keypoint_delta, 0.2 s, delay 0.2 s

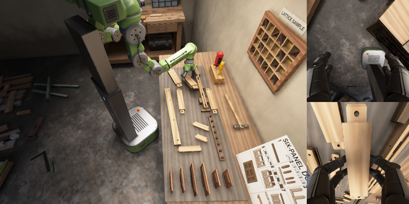R 223 897 927, 1 97 -25, 96 6 26, 41, tips 18 -28 145, 18 29 146, -18 29 146, -18 -27 145. L -210 758 1413, 0 100 0, 64 0 -77, 126, tips 18 74 147, 18 -74 147, -18 -74 147, -18 74 147. Base. Camera 989, -6 78 62, 100 8 0

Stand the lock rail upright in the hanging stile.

R504491546532450411486475429t500526491i500462484m500463483r500535485 L500500500500500501500501501 B500500500
